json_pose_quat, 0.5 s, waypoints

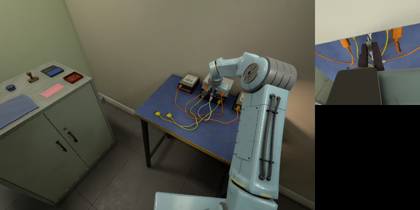R 713 -71 110, 23 -12 -97, -46 -89 0, 10. Base. Camera 21 192 679, 70 6 -71, 9 -100 0
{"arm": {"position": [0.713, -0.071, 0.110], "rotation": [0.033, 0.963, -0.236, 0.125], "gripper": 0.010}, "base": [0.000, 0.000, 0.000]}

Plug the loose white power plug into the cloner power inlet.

{"arm": {"position": [0.724, -0.078, 0.110], "rotation": [0.033, 0.961, -0.242, 0.127], "gripper": 0.000}}
